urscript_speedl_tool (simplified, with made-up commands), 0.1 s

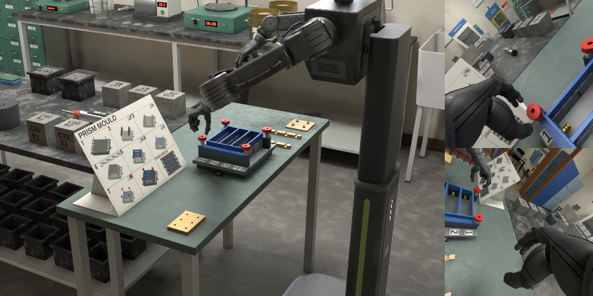R 98 743 2438, 0 100 0, -96 0 -28, 42, tips 13 12 105, 20 67 105, 5 67 105, -8 34 55, -18 33 50. L -85 866 2085, 0 100 0, 78 0 -63, 38, tips 13 -15 104, 20 -65 105, 5 -65 105, -8 -34 55, -17 -33 50. Base. Camera 1815, 0 41 91, 100 1 0

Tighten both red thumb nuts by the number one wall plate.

right: speedl(in_tool([0.094, 0.117, 0.092, 0.01, 0.00, -0.75]), a=5)
right: rq_move(123)
right: set_thumb([0.000, 0.000, 0.000])
right: set_index([0.000, 0.000, 0.000])
right: set_middle([0.000, 0.000, 0.000])
right: set_ring([0.000, 0.000, 0.000])
right: set_little([0.000, 0.000, 0.000])
left: speedl(in_tool([0.023, -0.009, 0.009, -0.02, -0.01, -0.21]), a=5)
left: rq_move(123)
left: set_thumb([0.000, 0.000, 0.000])
left: set_index([0.000, 0.000, 0.000])
left: set_middle([0.000, 0.000, 0.000])
left: set_ring([0.000, 0.000, 0.000])
left: set_little([0.000, 0.000, 0.000])
set_base([0.000, 0.000, 0.00])
